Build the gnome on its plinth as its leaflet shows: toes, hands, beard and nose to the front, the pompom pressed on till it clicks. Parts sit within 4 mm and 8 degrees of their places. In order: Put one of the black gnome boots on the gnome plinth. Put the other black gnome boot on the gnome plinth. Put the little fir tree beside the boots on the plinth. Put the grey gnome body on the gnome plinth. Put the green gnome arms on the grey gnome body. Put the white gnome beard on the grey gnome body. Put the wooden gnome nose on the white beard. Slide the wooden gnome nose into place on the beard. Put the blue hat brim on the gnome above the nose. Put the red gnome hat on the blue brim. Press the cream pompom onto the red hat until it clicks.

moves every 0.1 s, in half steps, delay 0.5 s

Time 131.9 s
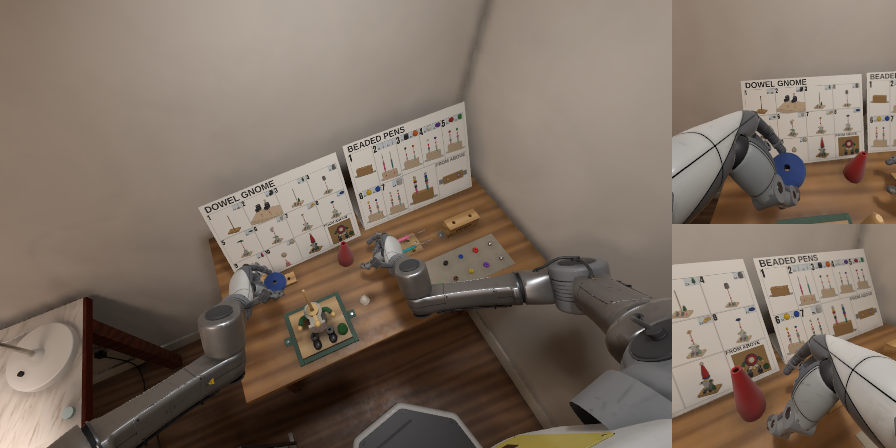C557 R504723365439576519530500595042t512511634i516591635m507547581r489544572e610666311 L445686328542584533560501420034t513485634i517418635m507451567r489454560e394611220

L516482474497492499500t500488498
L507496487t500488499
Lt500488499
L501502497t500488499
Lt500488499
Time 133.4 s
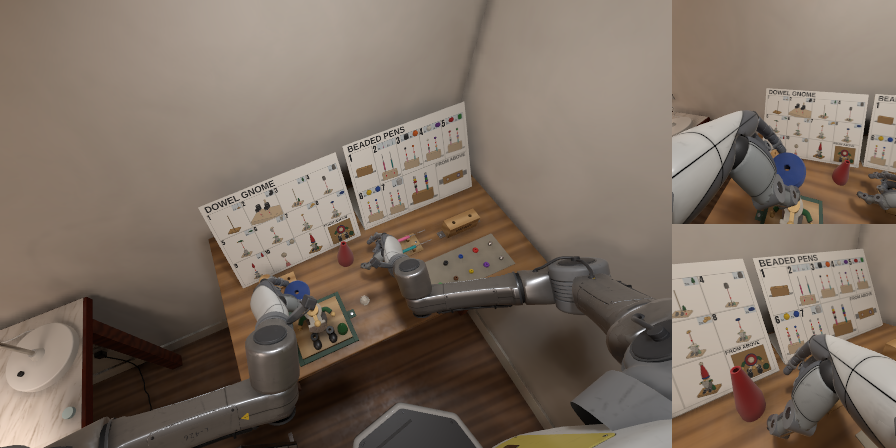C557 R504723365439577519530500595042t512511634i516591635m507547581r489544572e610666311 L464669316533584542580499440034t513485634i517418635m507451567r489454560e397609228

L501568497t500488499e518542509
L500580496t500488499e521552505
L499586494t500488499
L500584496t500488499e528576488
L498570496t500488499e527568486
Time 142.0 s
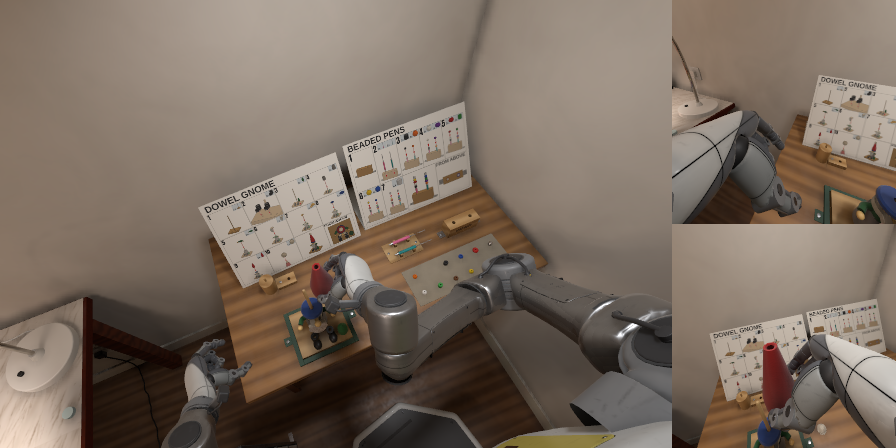C557 R479664318436577508513501599030t513517634i516579635m507549568r489546560e578668315 L424691288534577554584500446046t512492634i517407635m507453580r489456571e394621171

R474504498t500512498
R455508500t500512498
R443512502500498500500t500512499
R446518501t499512499e472492507
R468520499t499512499e490494507
R489522497t499512498
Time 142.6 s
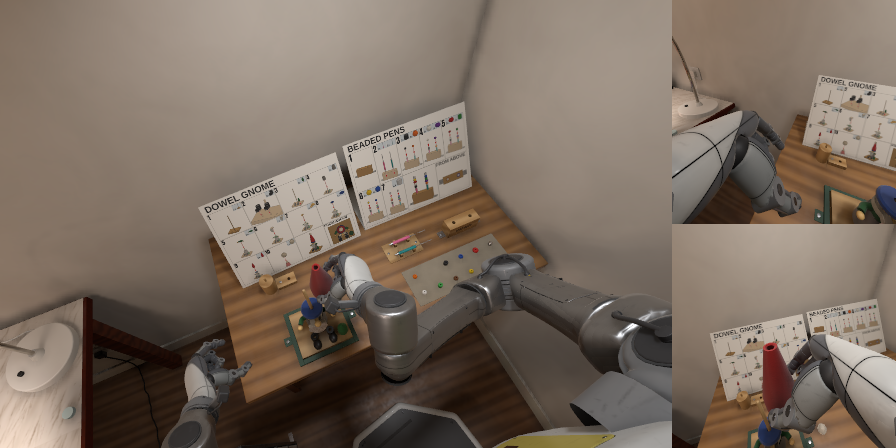C557 R479664318436577508513501599030t513517634i516579635m507549568r489546560e577668315 L424691288534577554584500446046t512492634i517407635m507453580r489456571e394621171

R501522497t499512498
R501524497t499512498
R499534498t499512498
R498548496t499512498 L498502496
R500566496t499512498e530508493
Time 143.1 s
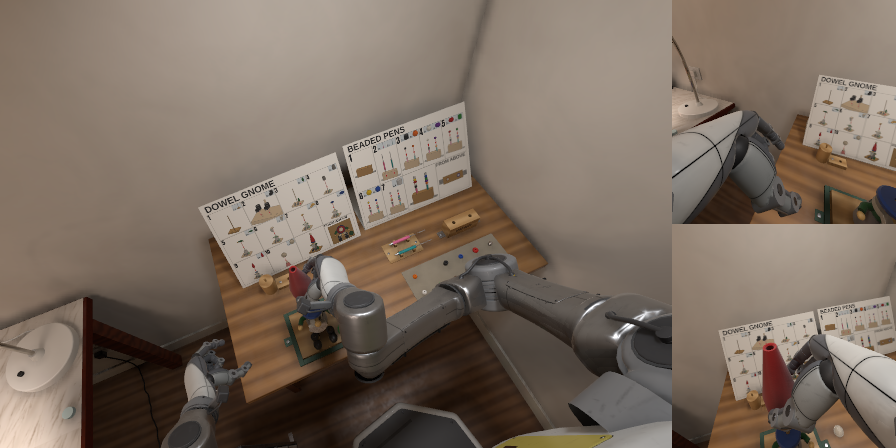C557 R467668319436577507512501599030t513517634i516578635m507549568r489546560e569667315 L424691288534577554584500446046t512492634i517407635m507453580r489456571e394621171

R500578496t499512499e532508493
R501582497t499512499e530508489
R501574497t499512499e526508489
R501556497t499512498e519506493
R501540497t499512498e512504496
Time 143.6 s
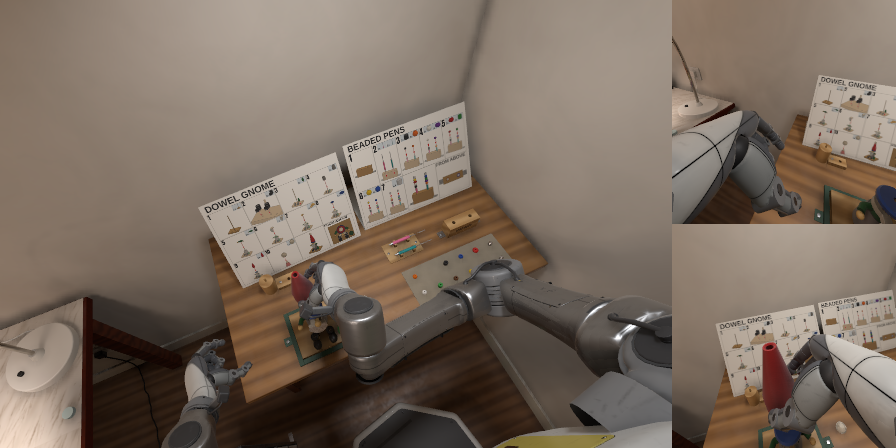C557 R467677319436577507512501599030t513517634i516578635m507549568r489546560e573670312 L424691287534577554584500446046t512492634i517407635m507453580r489456571e394621171

R501528497t499512498e509500500
R501520497t499512498
R501510497t499512498
Rt499512498
Rt499512499
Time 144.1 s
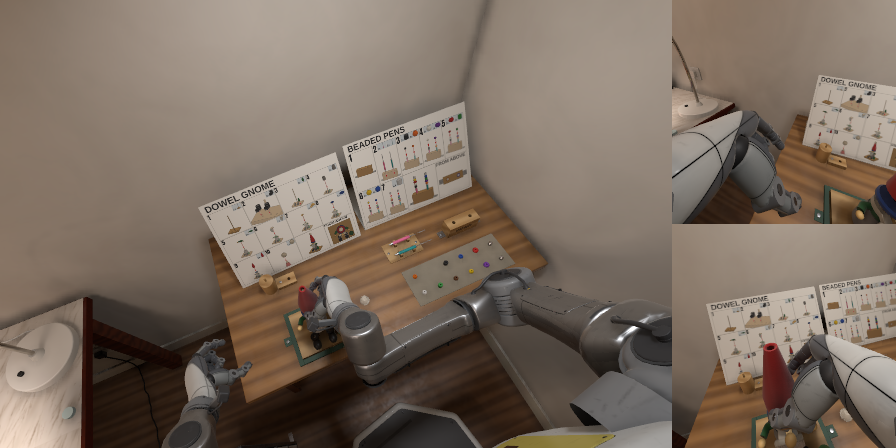C557 R467696319436577507512501599030t513517634i516578635m507549568r489546560e579673308 L424691288534577554584500446046t512492634i517407635m507453580r489456571e394621171

Rt499512499
Rt499508499i501492499
R498500496t500502500i500498500
Rt500500499i500501500
Rt500499500
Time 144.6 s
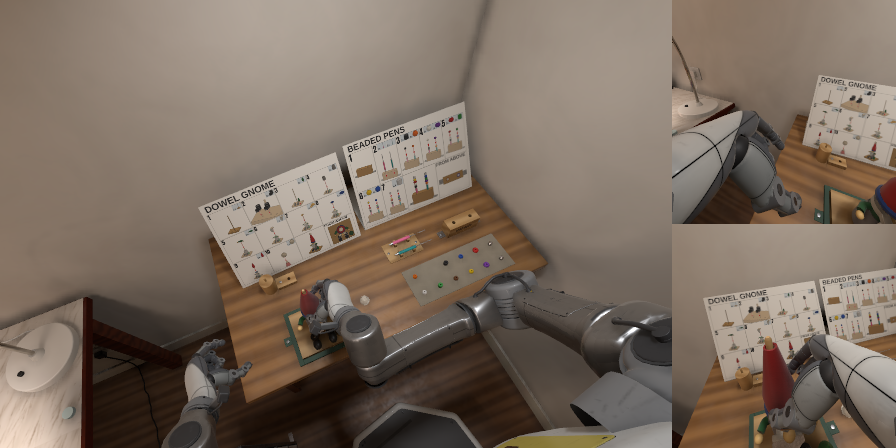C557 R467700319436577507512501599030t513517634i516578635m507549568r489546560e580673307 L424691287534577554584500446046t512492634i517407635m507453580r489456571e394621171

Ri500501500
Rt500499500i500501500
Rt499497500i500504500
Rt499494500i500509500m500499505r500498504
R503492496m500498508r500499506
R509472495t500498500i500506500m500498508r500499507
R527456495t500501500m500500506r500499506e517490516
R556458491501502497500m500500505r500499505e542488517
R580476493500506496500e563492508
R586516501498512492500e567498495
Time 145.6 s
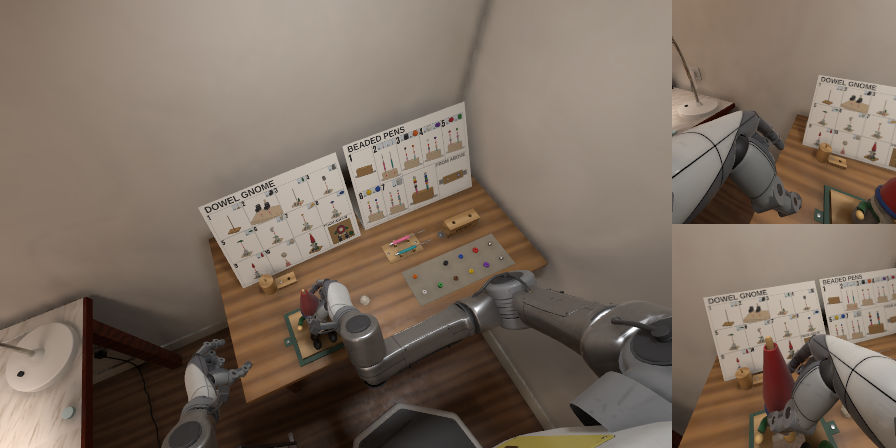C557 R467700319436577507512501599037t512513634i516584635m507548569r489546561e580673307 L424691288534577554584500446046t512492634i517407635m507453580r489456571e394621171

R583554509497518486500r500499501e562504484
R578572512496520484500e555504481
R576574513496522484500e551504481
R577574514496522484500e546502481
R574572514496520484500e542500481
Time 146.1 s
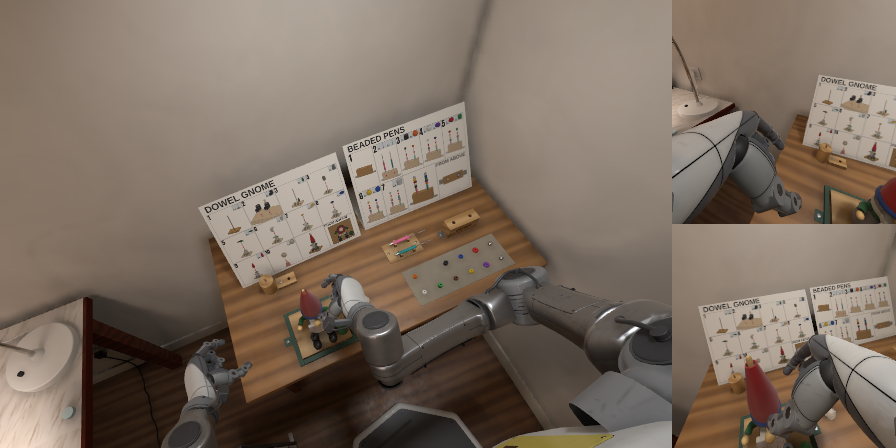C557 R478692319437577508514501599041t512511634i516590635m507547579r489544570e588672308 L424691288534577554584500446046t512492634i517407635m507453580r489456571e394621171

R574570514496520484500e538500483
R569564512497520486500e530500484
R552550509498516487500
R534534505500510491500
R516516501
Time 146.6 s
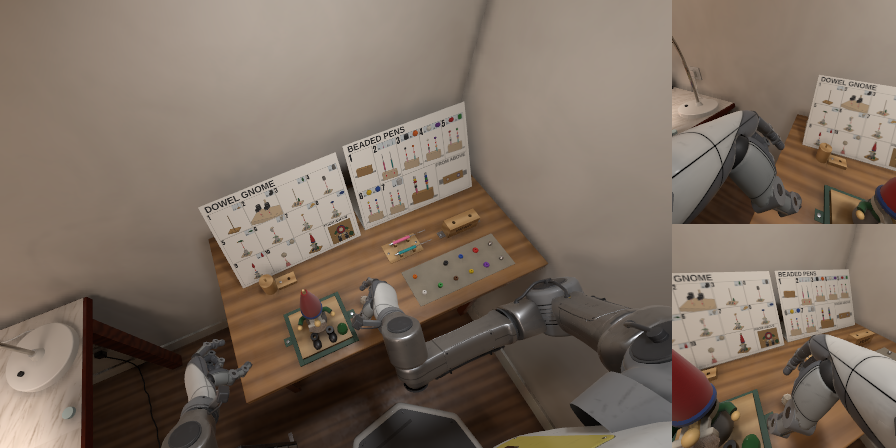C557 R499709323450585515532502595041t512511634i516590635m507547580r489543571e602674302 L424691287534577554584500446046t512492634i517407635m507453580r489456571e394621171

R505504497
hold
hold
hold
Rt499497501i501505501m499500508
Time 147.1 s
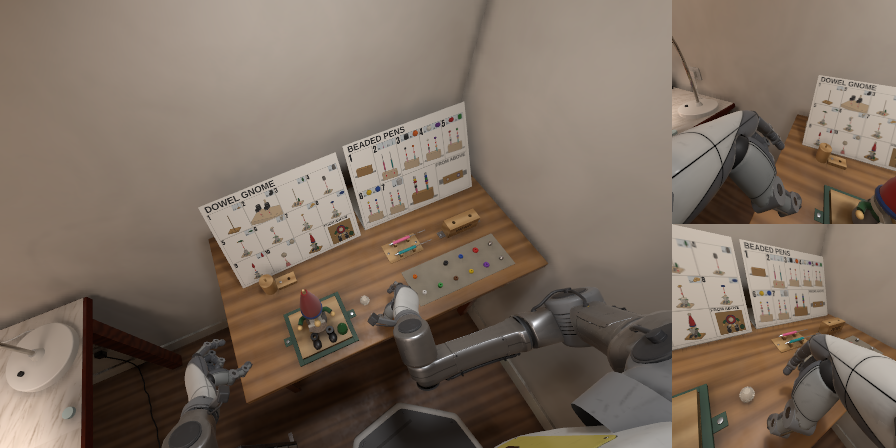C557 R515724326462590520545500589041t512511634i516590635m507547580r489543571e609674297 L424691288534577554584500446046t512492634i517407635m507453580r489456571e394621171

Rt498490501i504512501m499506526
Rt497483500i506515501m499532548
Rt497483498i506513499m498557545
Ri506510498m500556527
Rt499495499m503535508
Rm502516500
hold
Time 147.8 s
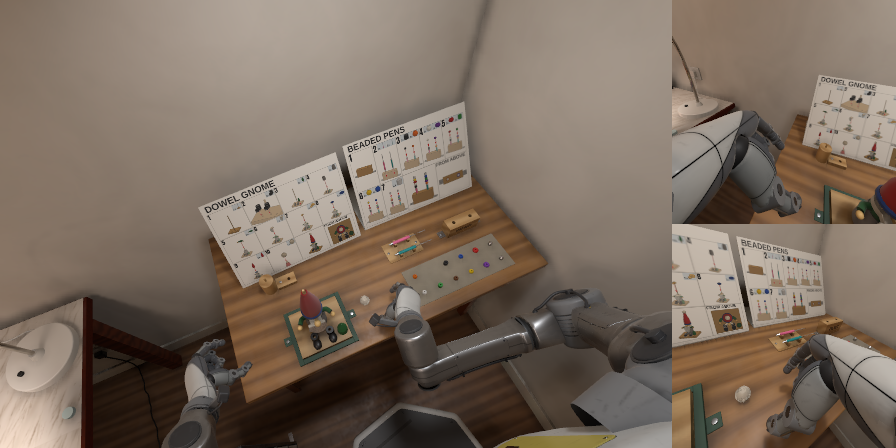C557 R516725326463591520546499589047t511507635i518596636m507547590r489543571e610675297 L424691288534577554584500446046t512492634i517407635m507453580r489456571e394621171

Rt501505500i500502499m501497499
Rt501508501i500499499m500492500
Rt502510500i500496499m500489500
Rt502510500i500495498m500489500
Rt502510500m500489500
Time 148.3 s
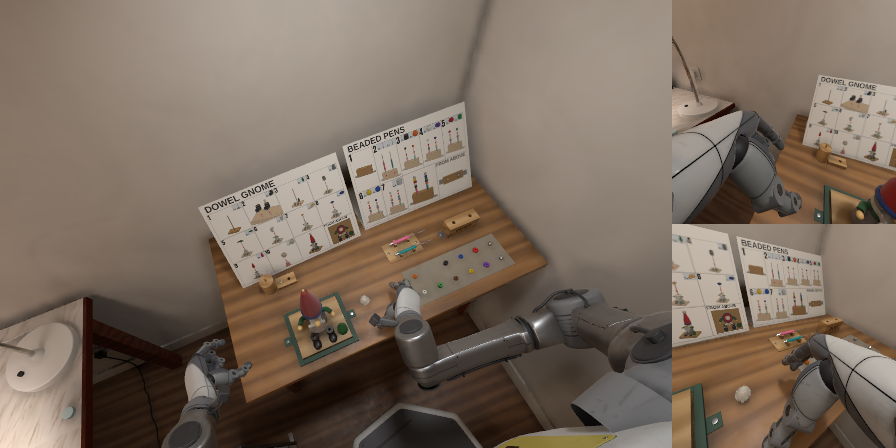C557 R516725326463591520546499589102t509490633i525608636m506610636r489543571e610675297 L424691288534577554584500446046t512492634i517407635m507453580r489456571e394621171

Rt502510500i500495499m500489500
Rt502511500i501493500m500489500
Rt502511500i501490500m500489500
Rt502511500i500489500m500489500
Rt501509500i500489500m500495500
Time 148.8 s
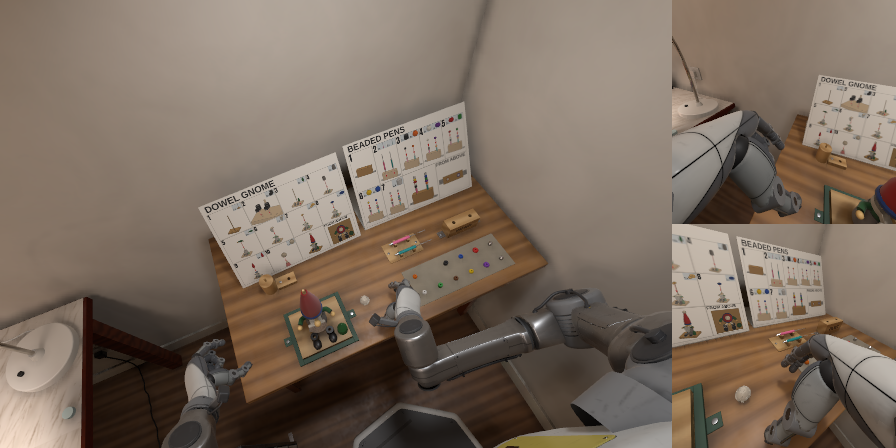C557 R516725326463591520546499589084t511501634i525602636m507601635r489543571e610675297 L424691288534577554584500446046t512492634i517407635m507453580r489456571e394621171

Rt500502500i500489500m500495500
Rt500501500i500495500m500498500
Rt500501500i500495500
Rt500503500i500499500m500499500
Rt500499500i500500501m501500500
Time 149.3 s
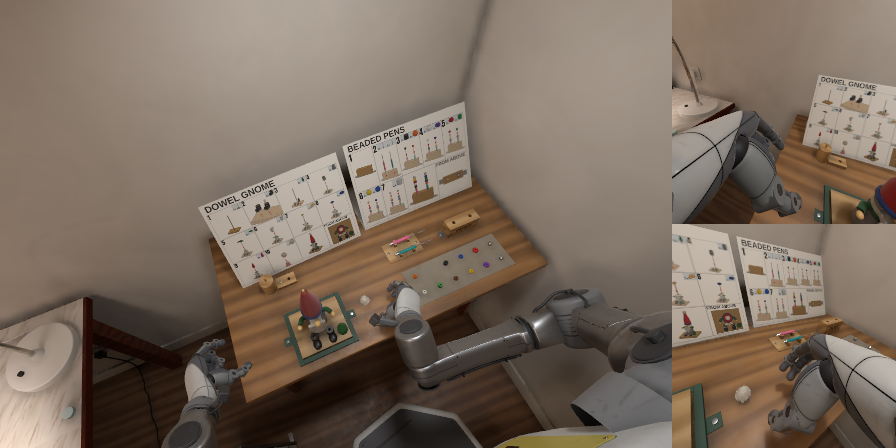C557 R516725326463591520546499589053t513517634i526590635m507583635r489543571e610675297 L424691288534577554584500446046t512492634i517407635m507453580r489456571e394621171

Rt500501500i500499500
Rt500503500i500497500m500498500
Rt500499500i500498499m499500500
Rt500500501
Rt500499500i500501500m500501500
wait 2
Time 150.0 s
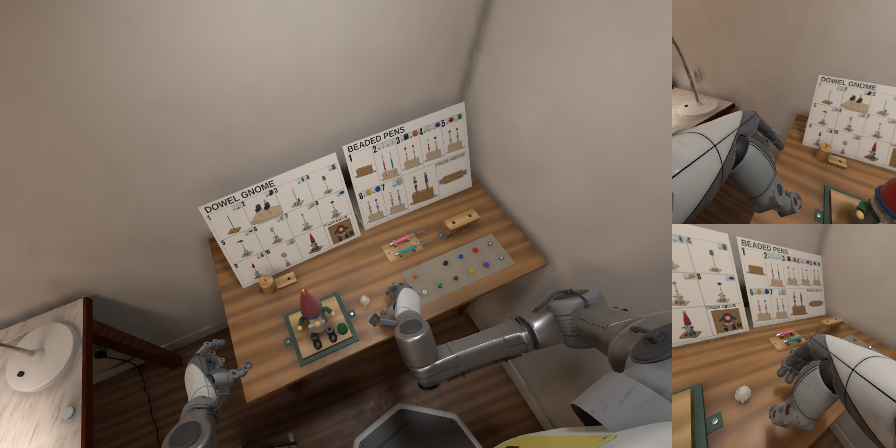C557 R516725326463591520546499589041t514522634i526580636m507579635r489543571e610675297 L424691288534577554584500446046t512492634i517407635m507453580r489456571e394621171

hold
R499500498
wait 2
R480510508
R458522519
R440536528497500499500e438506520
R435544531e432504521
R449544524e444504513
R471540510e466502504
R489524501
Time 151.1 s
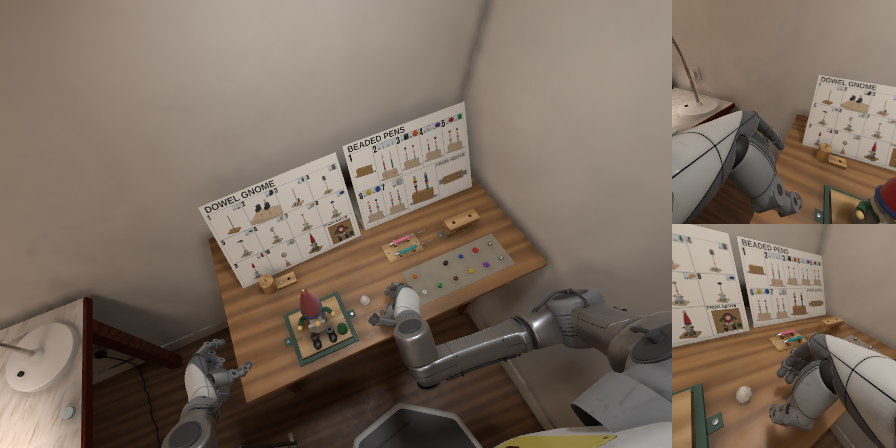C557 R515725327462590520546499589040t514523634i526579635m507579635r489543571e608675297 L424691287534577554584500446046t512492634i517407635m507453580r489456571e394621171

hold
hold
hold
Rt500501500i500498500m500499500
Rt501505500i500495500m500495500
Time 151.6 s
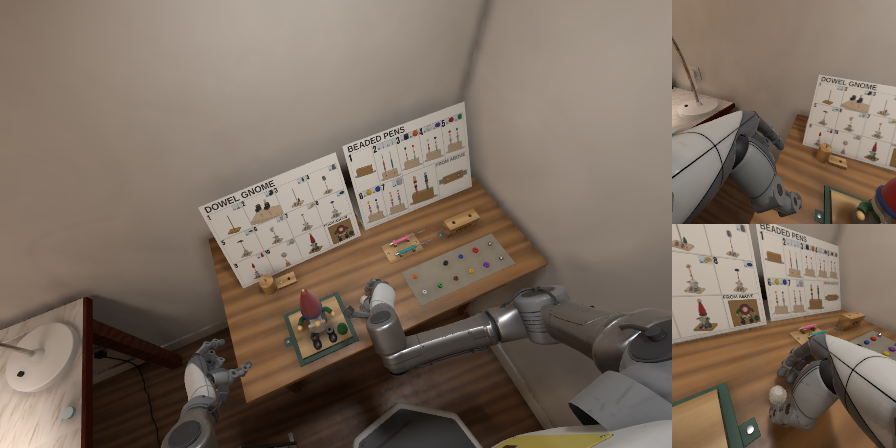C557 R501736334463591519546500589040t514523634i526579635m507579635r489543571e594677300 L424691288534577554584500446046t512492634i517407635m507453580r489456571e394621171

hold
Ri500495500m500495500
Rt500503500i500495500m500495500
Rt500503500i500495500m500495500
Rt500503500i500495500m500495500
Rt501503500i500495500m500495500
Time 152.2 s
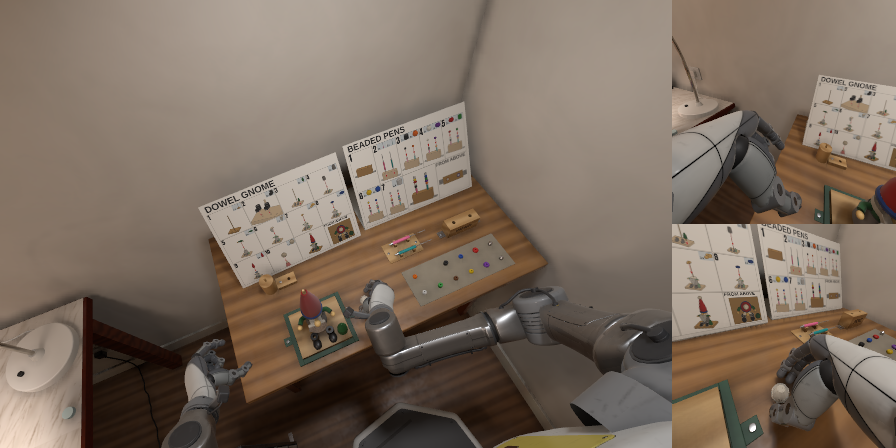C557 R501737334463591519546500589037t514524634i526577635m507577635r489543571e594677299 L424691288534577554584500446046t512492634i517407635m507453580r489456571e394621171

Rt501504500i500495500m500495500
Rt500499500i500495500m500501500
Rt500501500i500499500m500499500
Rt500506499i499498499m500497499r500501499
Ri499499499m500496499r500500497
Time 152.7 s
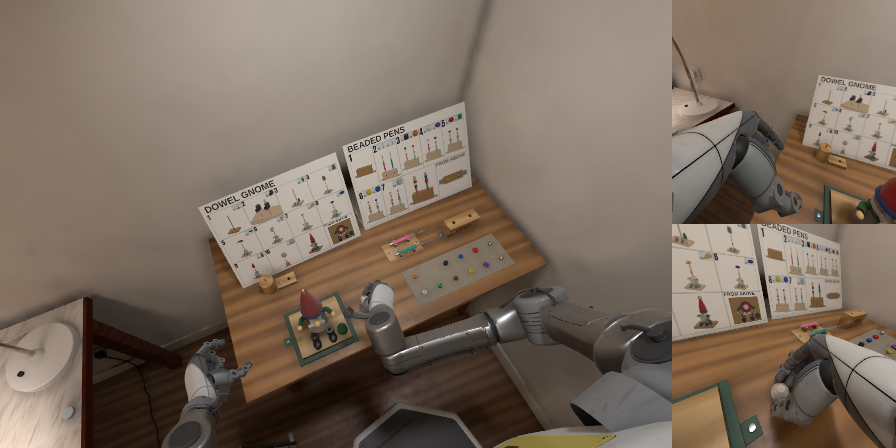C557 R501737334463591519546500589023t515529634i526569635m507569635r489543571e594677299 L424691288534577554584500446046t512492634i517407635m507453580r489456571e394621171

Ri499498499
Rr500500497
Rr500501497
hold
R499496498
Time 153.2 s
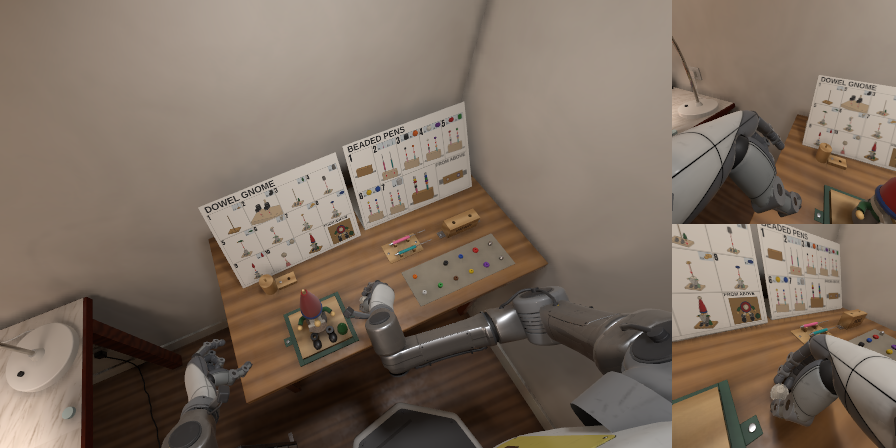C557 R501737334463591519546500589021t515529634i526565636m507567636r489543571e594677299 L424691288534577554584500446046t512492634i517407635m507453580r489456571e394621171

R499478498
R498456496
R492434493500492500500e504486525
R481418489500484500500t500506499i500497500r500501499e503480537
R472406485500476500500t500507498i500497499r500501498e500476543
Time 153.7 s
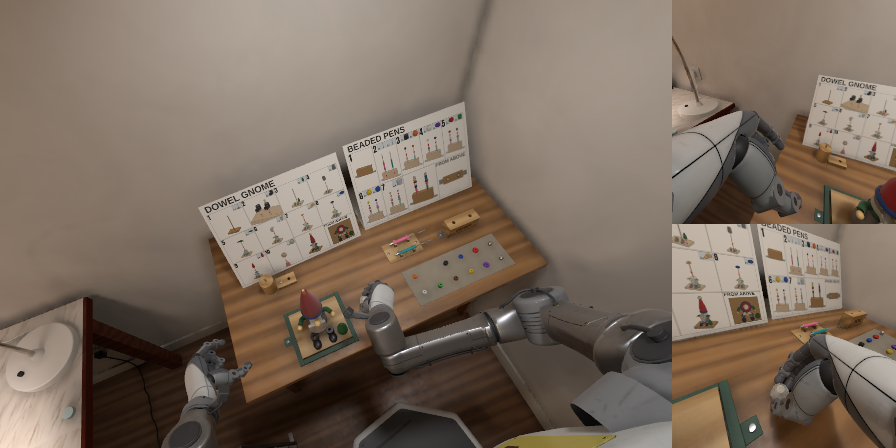C557 R501737334463591519546500589020t515530634i525566635m507567636r489544566e594677299 L424691287534577554584500446046t512492634i517407635m507453580r489456571e394621171

R467402483500472500500t500507498m500496498e495472547
R463400481500468500500t500507499m500496499e492468549
R463400481502468499500t500506499e488466551
R463400481500468500500e484464551
R465400480500468500500e482462552
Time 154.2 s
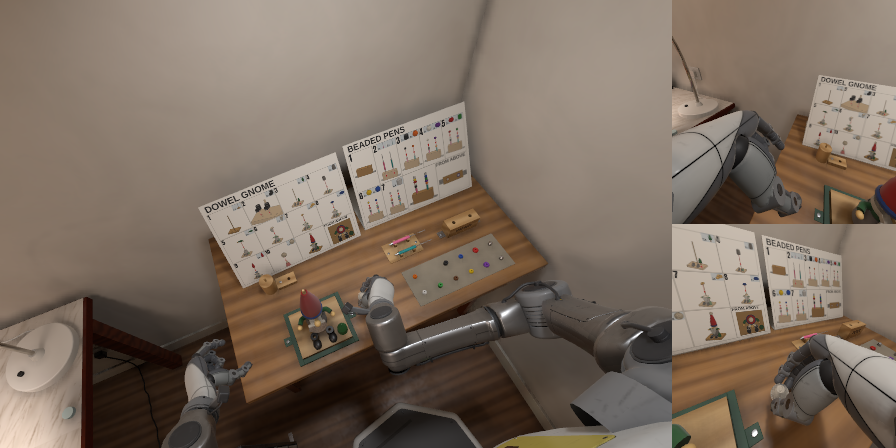C557 R499724333462591516540501591020t515530634i526566636m507567636r489544566e595675303 L424691287534577554584500446046t512492634i517407635m507453580r489456571e394621171

R463400481500468500500e477460552
R463402481500468500500e475456551
R466404482500470500500e472454550
R469408482500472500500e473454548
R474428484500476500500
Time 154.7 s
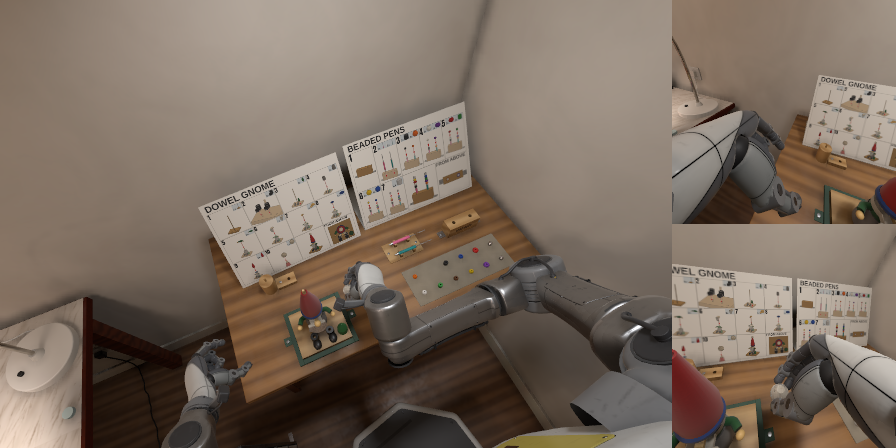C557 R490698328459591506514500599019t515530635i526565635m507566636r489545564e592667315 L424691288534577554584500446046t512492634i517407635m507453580r489456571e394621171

R480448488500482500500
R489472492
hold
R500500496
hold
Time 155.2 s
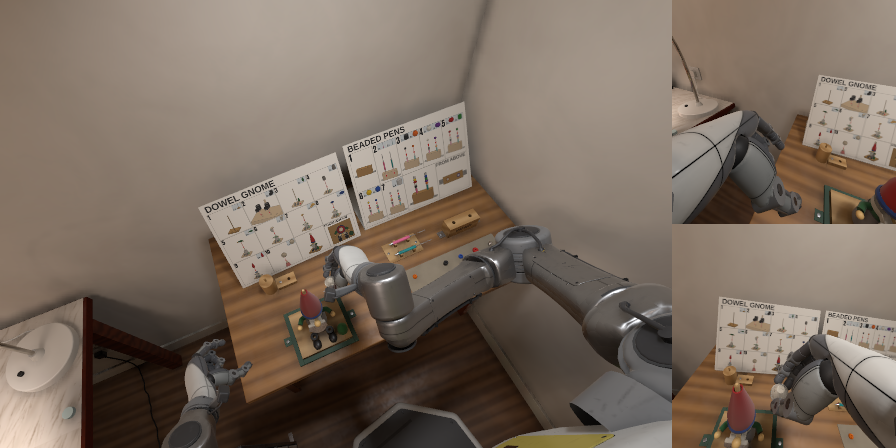C557 R481673324459591494486500599019t515530635i526565635m507566636r489545564e583657327 L424691288534577554584500446046t512492634i517407635m507453580r489456571e394621171

Rt500507498
hold
R487502493
R467506488
R448510482500498500500
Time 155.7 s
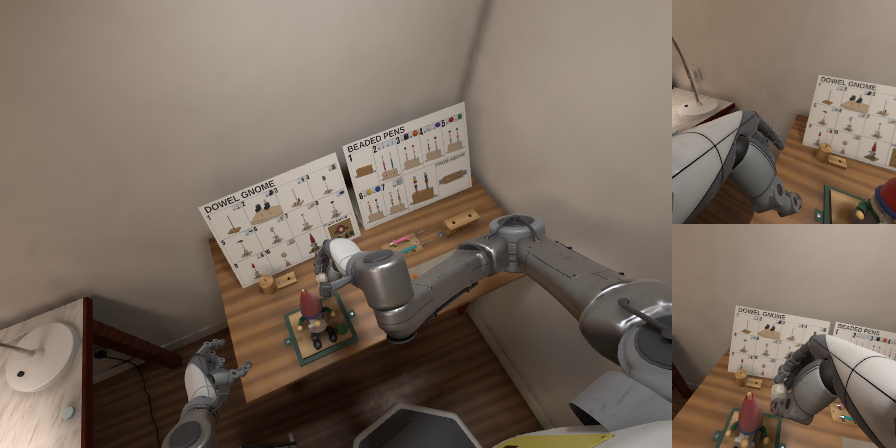C557 R479665323459591491479500598019t515530635i526565635m507566636r489545564e580654330 L424691288534577554584500446046t512492634i517407635m507453580r489456571e394621171

R438514480e453498497
R449518484
R474522489
R495522494
R502522495
